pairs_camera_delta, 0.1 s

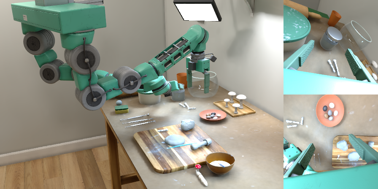R 262 -33 1644, 6 94 33, 55 25 -80, 104. L 166 -26 1892, 35 7 93, 92 -23 -33, 95. Base. Camera 719, -6 -94 -34

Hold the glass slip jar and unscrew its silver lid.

R: position x=-2 y=-25 z=+66 rotation rx=+0.4 ry=+0.5 rz=-0.1 | L: position x=+6 y=+5 z=+11 rotation rx=+12.4 ry=+0.9 rz=+11.2 | base forward=+0 left=+0 turn_left=+0.0
